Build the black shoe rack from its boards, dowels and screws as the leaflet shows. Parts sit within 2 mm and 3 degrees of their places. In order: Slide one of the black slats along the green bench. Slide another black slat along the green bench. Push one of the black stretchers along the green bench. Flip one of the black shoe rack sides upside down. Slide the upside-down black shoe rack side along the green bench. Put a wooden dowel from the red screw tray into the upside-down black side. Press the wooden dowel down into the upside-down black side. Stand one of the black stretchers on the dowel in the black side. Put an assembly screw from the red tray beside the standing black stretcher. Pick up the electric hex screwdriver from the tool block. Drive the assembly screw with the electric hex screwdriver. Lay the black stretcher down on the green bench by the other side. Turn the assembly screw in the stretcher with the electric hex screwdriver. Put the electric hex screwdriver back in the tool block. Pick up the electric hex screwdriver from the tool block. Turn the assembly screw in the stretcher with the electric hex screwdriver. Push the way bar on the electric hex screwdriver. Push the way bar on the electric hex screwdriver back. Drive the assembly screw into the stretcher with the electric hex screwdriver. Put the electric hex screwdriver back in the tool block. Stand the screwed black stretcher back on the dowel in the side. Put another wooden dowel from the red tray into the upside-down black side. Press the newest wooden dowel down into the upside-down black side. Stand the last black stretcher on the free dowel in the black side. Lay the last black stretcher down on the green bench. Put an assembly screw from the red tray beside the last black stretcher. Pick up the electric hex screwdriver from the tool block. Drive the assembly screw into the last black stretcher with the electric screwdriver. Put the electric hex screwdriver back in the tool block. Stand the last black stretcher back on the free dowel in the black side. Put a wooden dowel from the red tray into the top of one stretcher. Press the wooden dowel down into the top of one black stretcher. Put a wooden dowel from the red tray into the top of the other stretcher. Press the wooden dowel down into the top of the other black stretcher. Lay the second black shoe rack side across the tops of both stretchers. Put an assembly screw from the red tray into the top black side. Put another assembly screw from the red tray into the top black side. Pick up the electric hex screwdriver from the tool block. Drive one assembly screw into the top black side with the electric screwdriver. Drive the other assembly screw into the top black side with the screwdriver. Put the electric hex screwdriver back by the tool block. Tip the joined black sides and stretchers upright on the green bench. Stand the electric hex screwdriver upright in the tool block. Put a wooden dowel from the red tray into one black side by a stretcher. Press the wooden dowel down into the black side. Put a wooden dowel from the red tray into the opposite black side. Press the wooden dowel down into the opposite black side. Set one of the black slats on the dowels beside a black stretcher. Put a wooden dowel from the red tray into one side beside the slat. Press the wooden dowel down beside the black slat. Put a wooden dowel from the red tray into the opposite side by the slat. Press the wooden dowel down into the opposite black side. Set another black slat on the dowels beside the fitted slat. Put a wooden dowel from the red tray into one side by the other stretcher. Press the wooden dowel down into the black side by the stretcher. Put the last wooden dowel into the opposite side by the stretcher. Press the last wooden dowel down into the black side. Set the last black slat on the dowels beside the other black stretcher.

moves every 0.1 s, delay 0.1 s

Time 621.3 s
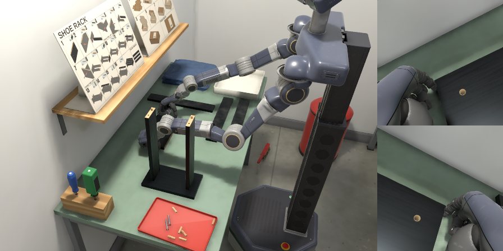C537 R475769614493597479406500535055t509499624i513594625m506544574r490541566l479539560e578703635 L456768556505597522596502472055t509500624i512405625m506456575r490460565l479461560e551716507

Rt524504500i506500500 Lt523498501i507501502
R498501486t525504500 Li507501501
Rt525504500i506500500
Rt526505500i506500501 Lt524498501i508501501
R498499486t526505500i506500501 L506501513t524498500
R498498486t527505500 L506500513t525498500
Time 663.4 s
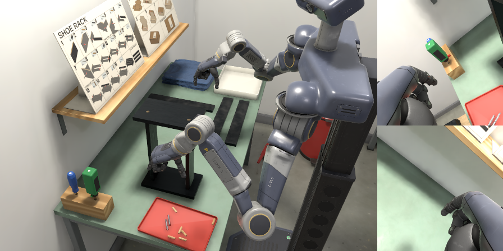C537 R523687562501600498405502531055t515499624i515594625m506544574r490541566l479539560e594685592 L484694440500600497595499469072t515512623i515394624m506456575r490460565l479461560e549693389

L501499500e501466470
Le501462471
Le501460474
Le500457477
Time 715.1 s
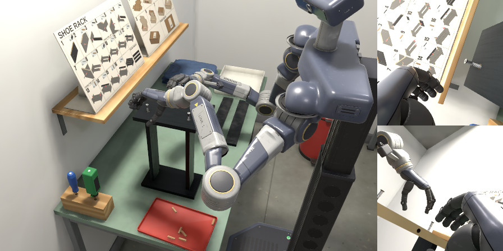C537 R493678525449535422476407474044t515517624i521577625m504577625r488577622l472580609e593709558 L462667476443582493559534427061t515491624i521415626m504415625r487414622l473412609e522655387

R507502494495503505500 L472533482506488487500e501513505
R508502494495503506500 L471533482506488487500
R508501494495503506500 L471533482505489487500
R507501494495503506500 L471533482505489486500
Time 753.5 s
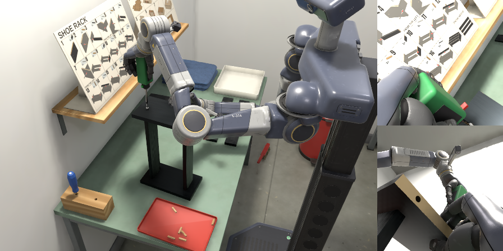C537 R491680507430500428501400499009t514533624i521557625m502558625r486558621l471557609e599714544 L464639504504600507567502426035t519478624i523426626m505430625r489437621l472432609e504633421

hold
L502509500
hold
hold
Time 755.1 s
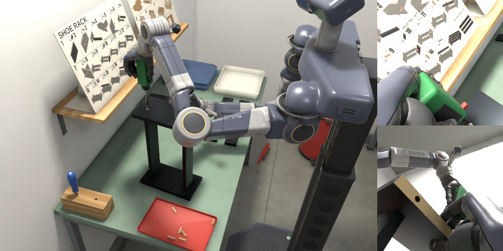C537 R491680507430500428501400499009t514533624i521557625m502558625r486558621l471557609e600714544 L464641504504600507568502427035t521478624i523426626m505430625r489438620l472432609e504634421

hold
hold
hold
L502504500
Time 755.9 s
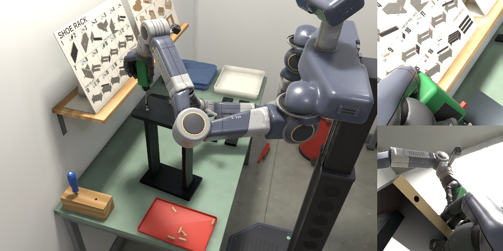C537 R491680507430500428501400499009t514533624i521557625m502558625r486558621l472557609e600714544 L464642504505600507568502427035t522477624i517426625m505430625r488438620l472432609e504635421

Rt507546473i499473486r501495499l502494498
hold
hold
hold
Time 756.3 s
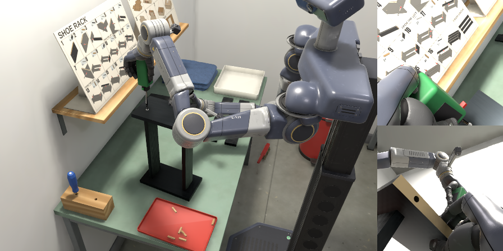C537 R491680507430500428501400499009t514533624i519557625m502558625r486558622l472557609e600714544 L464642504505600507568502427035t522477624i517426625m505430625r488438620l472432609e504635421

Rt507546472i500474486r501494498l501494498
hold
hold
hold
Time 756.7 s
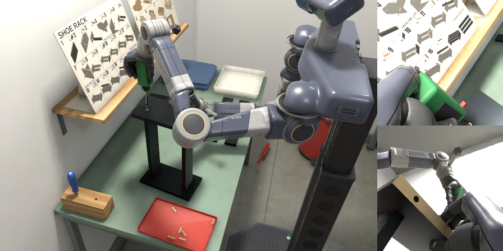C537 R491680507430500428502400499009t514533624i521557625m502557625r486557622l472556609e600714544 L464642504505600507568502427035t522477624i517426625m505430625r488438620l472432609e504635421

hold
L501505500
L501507499500504499500
L501508498
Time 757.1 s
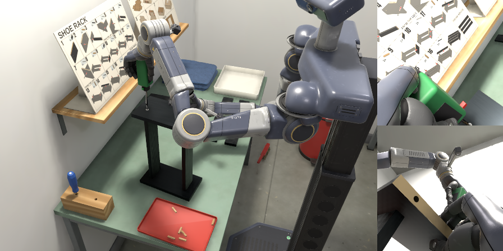C537 R491680507430500428502400499009t514533624i521557625m502557625r486557622l472556609e600714544 L464642504505600508568502427035t521478624i517426625m505430625r488438620l472432609e504635421

L501509499t491452476r501501500
L501509499500504499500
hold
L500510499
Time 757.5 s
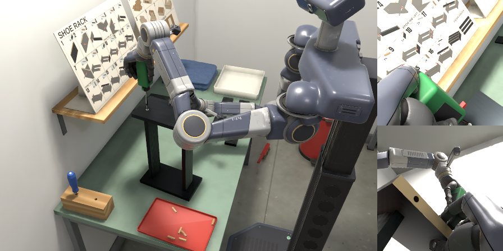C537 R491680507430500428502400499009t514533624i521557625m502557625r486557622l472556609e599713544 L464642503505599509568504427035t522477624i517426625m505430625r488438620l472432609e504636420

hold
L501509500
Lr501499500
hold
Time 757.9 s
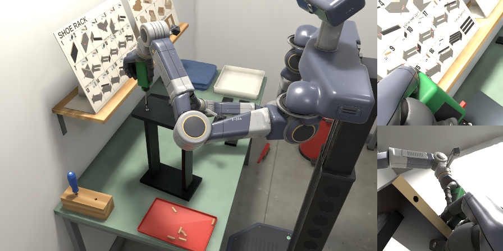C537 R491680507430500428502400499009t514533624i521557625m502557625r486557622l472556609e599714544 L464642503505599510569504427034t522477624i517426625m504430625r488438620l472432609e504636420

hold
Li504533489r501502499
L501510500
hold
L502509500i502532489m501511497r501504499
Lt500451476m500513496r499503500
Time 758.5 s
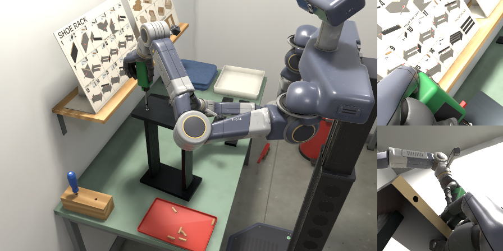C537 R491680507430500428502400499009t514533624i521557625m502557625r486557622l472556609e599714544 L464642503505599510569504428035t522477624i519425625m505430625r489438620l472432609e504636420

Ri499473485r502494498l500495499
L502509501r499499501
Lr500494502
L503509502499504498500
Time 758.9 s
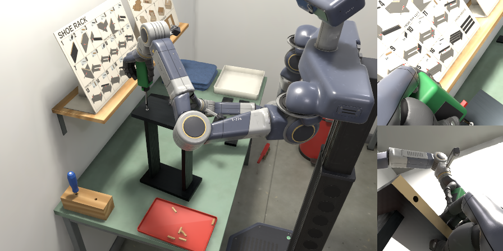C537 R491680507430500428502400499009t514533624i520557625m502557625r487557622l471556609e599714544 L464642503504600509568504427034t525477624i521425626m504431625r488439620l472432609e504636420

L503508501499498498500
L503506501499492498500t496452476r500502499
L503505501500489498500r500504498
L503503501500487498500
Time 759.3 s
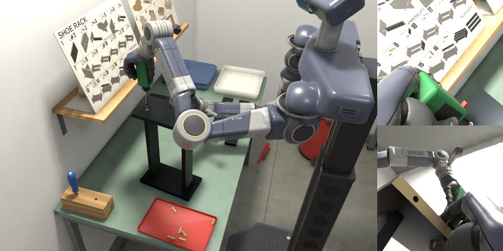C537 R491680507430500428502400499009t514533624i520557625m502557625r487557622l471556609e600714544 L464642503503600509575503434035t523477624i522425626m504430625r488435621l472432609e504635420

L502502500499486499500
L502501500499486499500m500515494r500502500
L502501500500491499500
hold
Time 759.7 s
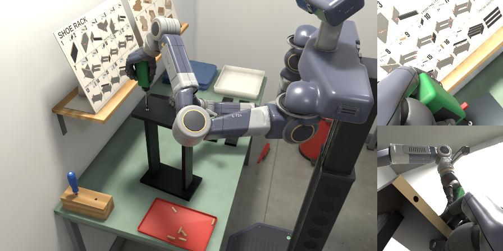C537 R491680507430500428502400499009t514533624i520557625m502557625r487557622l471556609e600714544 L465642503503600509587502450035t518477624i523426626m505428625r488437621l472432609e504633421

L501501500t505452476i497532489m500517494r500498500
hold
L501500500
L501496500t506452475r501504499
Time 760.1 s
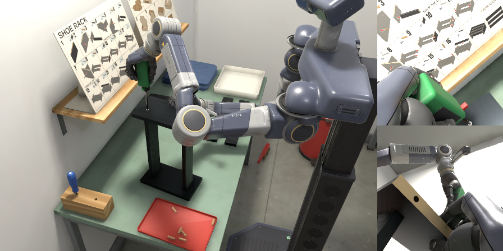C537 R491680507430500428502400499009t514533624i520557625m502557625r487557622l471556609e600714544 L465642503503600509587502451035t518477624i523425626m505428625r487436621l472432609e504633421

L501491500
L501482500e501487503
L501476497t506452475i497533489r500498501e502483502
L497478485500499500500
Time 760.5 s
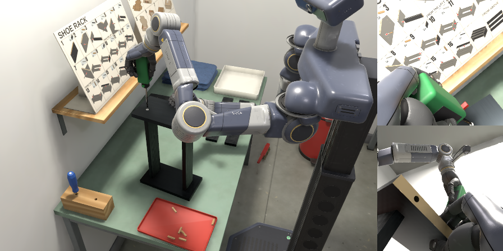C537 R491680507430500428501400499009t514533624i520557625m502557625r487557622l471556609e600714544 L464637503503600509587502451035t520477624i522425626m505428625r488438620l472432609e504630421

L492484472
L487488460500499500500i501532489r500495501
L485490454500498500500
L482498454500498500500e507504475
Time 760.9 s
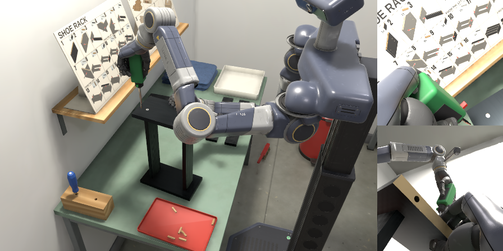C537 R491680507430500428501400499009t514533624i520557625m502557625r487557622l471556609e600714544 L460631489503600509588502453034t522477624i517426625m504429625r487437620l472432609e506627416

L479509458500498500500i503531490m501515494r501505499e507509476
L477524469500498500500e504517483
Rt508547472i500474486m503486493r501493497l501496498 L477536481500498500500e502524489
L478543489i501532489r499498501e501526493
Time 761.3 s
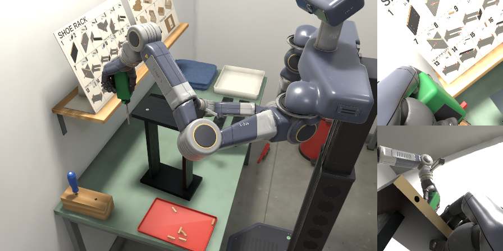C537 R491680507430500428501400499009t514533624i520557625m502557625r487557622l471556609e600714544 L450638473503600510589502455035t522477624i519426625m504429625r488437621l472432609e508632406

Rm502487494l501495498 L479545492499498500500r499496501
Rm500489495l501494498 L480545492
Rm499490496 L480545492500498501500i503531490r500499500
L479545492500498501500i503531490r501504499
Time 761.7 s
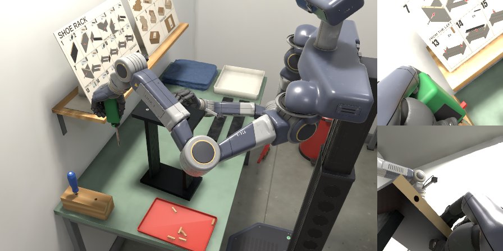C537 R491680507430500428501400499009t514533624i519557625m506558625r487557622l472557609e600713544 L440658469503600509590501457034t522477624i517426625m504429625r487434622l472432609e509644404

L479544492500498500500r501505498e502520502
Rm500489495r501494497 L479544492500498500500e501518504
L479544492500498501500i499532489r500499500e501519506
L479544493500498501500e501518509
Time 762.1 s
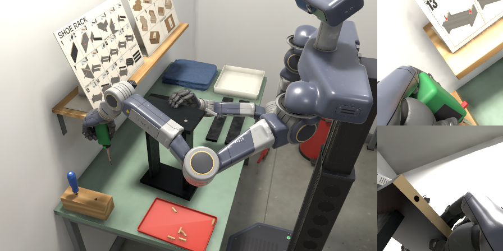C537 R491680507431500428501400499009t514533624i519557625m505558625r487558621l472557609e600714544 L430679465503600509592501460035t523477624i520425626m505429625r488437620l472432609e510654404

L479544493500498500500r500500501e499516513
L479544493500498500500r500502500e499513514
L479544493500498501500r500501500
L481539494r500496501
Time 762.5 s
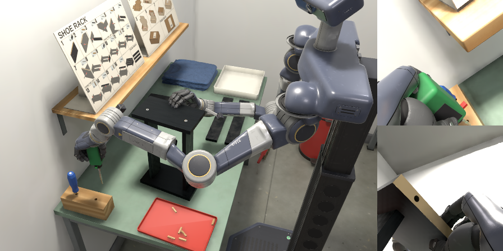C537 R491680507431500428501400499009t514533624i519557625m505558625r487558621l472557609e600714544 L420699462503600509593500463034t523477624i517426625m504429625r488437621l472432609e510661409

L485533495500499501500
L489523496
L493513498500499501500i503531490r500503499
L498504500r500505498
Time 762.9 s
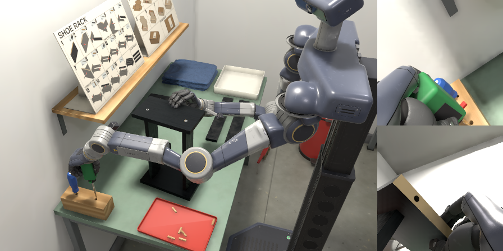C537 R491680507431500428501400499009t514533624i519557625m505558625r487558621l472557609e600714544 L413714459502600509593501464034t523477624i517426625m504429625r488433622l472432609e509665416

L501500501
Lt502452476i500532489r500499500
hold
Lr500499500
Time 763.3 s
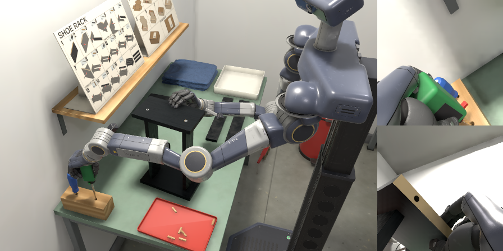C537 R491680507431500428501400499009t514533624i519557625m505558625r487558621l472557609e600714544 L412715459502600509593501464034t523477624i519425625m505429625r488437620l472432609e509665417

L501499501501503500500r500502500
L500500501501506500500r500503499
L500502501501508501500
L500504502501508501500t501452476r500498501
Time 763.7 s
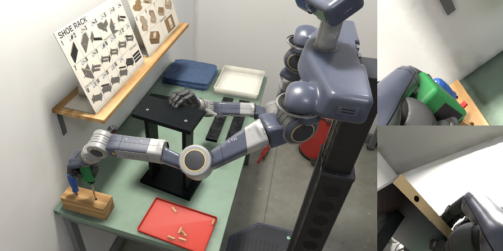C537 R491680507431500428501400499009t514533624i519557625m505558625r487558621l472557609e600714544 L412715459503599510591502459034t523477624i518426625m504429625r488438620l472432609e508665419

L500506501501505500500
L501506500
L502507500
L502506500
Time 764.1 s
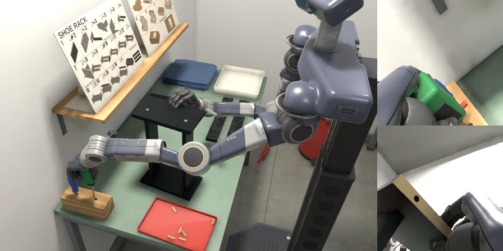C537 R491680507431500428501400499009t514533624i519557625m505558625r487558621l472557609e600714544 L411718460503599511588503453034t523477624i518426625m504429625r488436621l472432609e507664422

L503507500
L502507500499500500500
hold
Rr501495498
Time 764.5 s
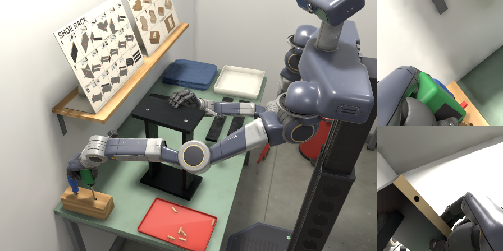C537 R491680507431500428501400499009t514533624i519557625m505558625r487558621l472557609e599714544 L411719460502599510588503453034t523477624i518426625m504430624r488436622l472432609e507664423

hold
hold
L503502500
L503495500
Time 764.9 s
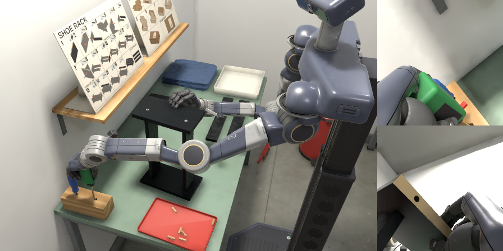C537 R491680507431500428501400499009t514533624i519557625m505558625r487558621l472557609e599714544 L411718460503599510588502453034t523477624i518426625m504430624r488435622l472432609e507664423

L502490500
L502486500
L502488500
hold
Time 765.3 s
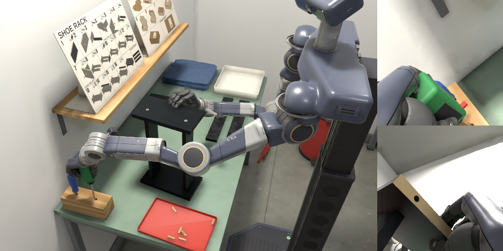C537 R491680507431500428501400499009t514533624i519557625m505558625r487558621l472557609e600714544 L411715459503599510588502453034t523477624i518426625m504429624r488435622l472432609e507664421

L502497501
hold
hold
L503500500
L504502500501501500500t500452476
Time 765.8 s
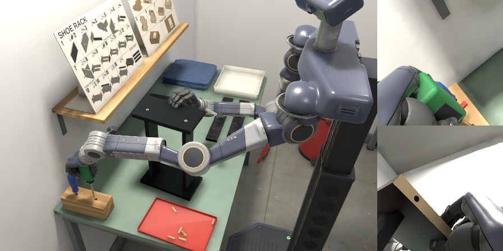C537 R491680507431500428501400499009t514533624i519557625m505558625r487558621l472557609e600714544 L411715460503599510588502453034t523477624i518426625m504429624r488435622l472432609e507663421

L503505500
L503507500501501500500
L502508501
L502508501
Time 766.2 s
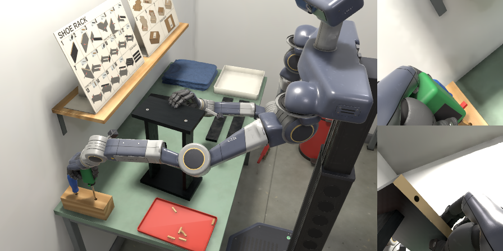C537 R491680507431500428501400499009t514533624i519557625m505558625r487558621l472557609e600714544 L412718459503599511588503452034t522477624i518426625m504429625r488435622l472432609e508665421

L502505501
hold
hold
hold
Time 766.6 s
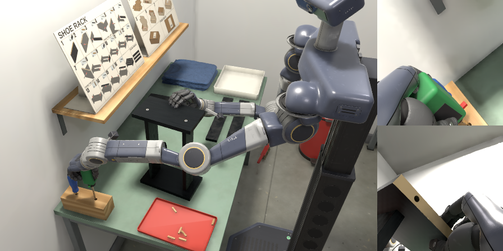C537 R491680507431500428501400499009t514533624i519557625m505558625r487558621l472557609e600714544 L412719460503599511588503452034t522477624i518426625m504429624r488435622l472432609e508665423

hold
L502503500
L502509500
L502517501
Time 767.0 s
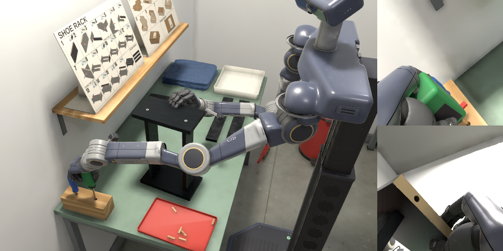C537 R491680507431500428501400499009t514533624i519557625m505558625r487558621l472557609e600714544 L412722459503599511588503452034t522477624i518426625m504429625r488435622l472432609e508666423

L502520501
L502520500
L503515500
L503509500
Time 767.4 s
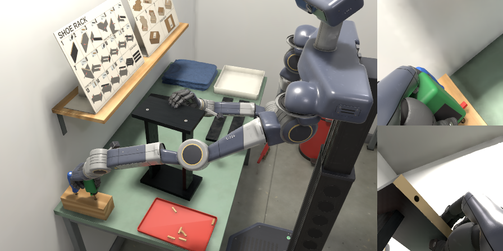C537 R491680507431500428501400499009t514533624i519557625m505558625r487558621l472557609e600714544 L412732460503599511588502452034t522477624i518426625m504429625r488435622l472432609e507666428

L503504500
L503500501
L504500500499500500500
L503500500
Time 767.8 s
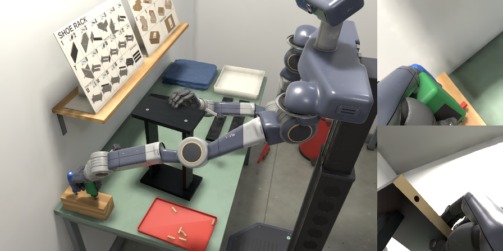C537 R491680507431500428501400499009t514533624i519557625m505558625r487558621l472557609e600714544 L412733460503599511588503452034t522477624i518426625m504429624r488435622l472432609e507666431

hold
hold
L502498500
hold
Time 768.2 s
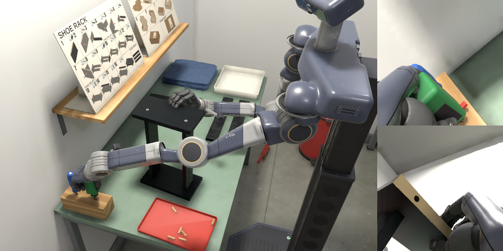C537 R491680507431500428501400499009t514533624i519557625m505558625r487558621l472557609e600714544 L412733460503599511588502452034t522477624i518426625m504429625r488435622l472432609e507666431

hold
L503498500
Ri500474486m500488494l502494498
hold
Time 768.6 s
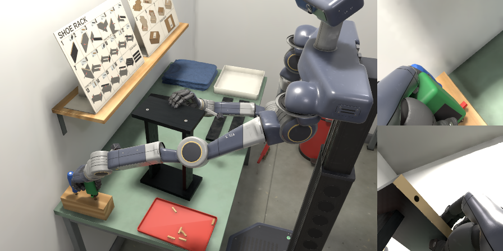C537 R491680507431500428501400499009t514533624i519557625m505558625r487558621l472557609e600714544 L412733460503599511588502452034t522477624i518426625m504429625r488435622l472432609e507666431

hold
hold
Lt501453477i501530490m501514495
Lt499476493i501515497m500507498
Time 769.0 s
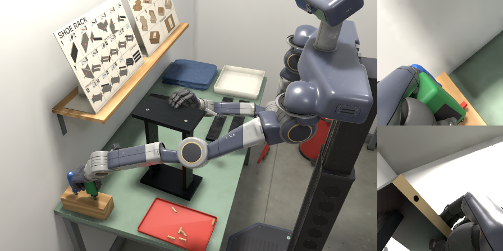C537 R491680507431500428501400499009t515533624i521557625m505558625r487558621l472557609e600714544 L412733460503599511588502452034t522477624i518426625m504429625r488435622l472432609e507666431

Lt500501500i501500500m500500501
Lt500502500i500498500m500499500r500498500l500498500
L503499500t500502500i499497500m500497500r500496500l500496500
Lt500502499i499497500m500496499r500495500l500495500
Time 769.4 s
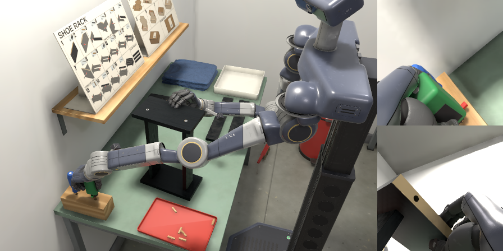C537 R491680507431500428501400499009t515533624i521557625m505558625r487558621l472557609e600714544 L412733460503599511588502452040t522480624i518423626m504428625r488434622l472431609e507666430

Lt498510500i501492500m500491500r500487500l500489500
Lt495518499i502483499m500484500r500485501l500482500
Rt508547471l502495498 Lt493518500i503482499m500488501r500485500
Lt493512499i503486498m500495500r500490500
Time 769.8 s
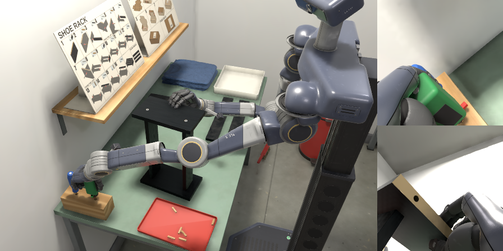C537 R491680507431500428501400499009t515533624i521557625m505558625r487558621l472557609e600714544 L412733460503599511588502452065t519493624i519410625m504415625r488420622l472414610e507666431

Lt497500501i502496500
Lt499495501i500507501m500501500
Rl501496499 Li499509501
hold
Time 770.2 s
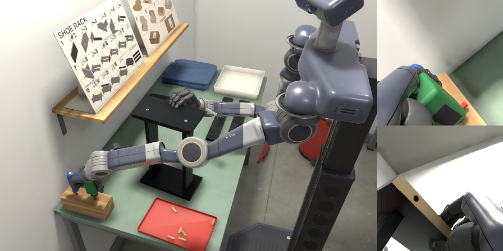C537 R491680507431500428501400499009t515533624i521557625m505558625r487558621l473557609e600714544 L412733460503599511588502452072t514496624i521406625m504413625r488413622l472410609e507666431

Li500501500m500501500r500501500l500501500
L502497500t501484500i500507501m500505500r500503500l500504500
L502494499t502471497i500514501m500508499l500503500
L501484499t502469495i500516500m500508499
